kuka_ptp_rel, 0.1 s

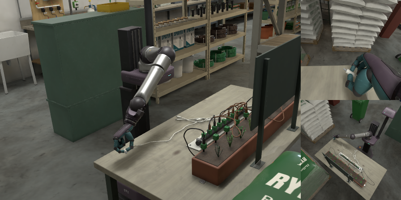R joints 32 78 -47 62 40 18 58, 450 -628 74, 38 -18 -91, -43 -90 0, 1, tips 18 35 106, 18 57 107, 7 45 62, -10 43 55, -22 42 51. Torso joints 736. Base. Camera 1392 -1466 845, -62 68 -38, 75 66 -6

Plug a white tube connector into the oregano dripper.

GRIP(0.0)
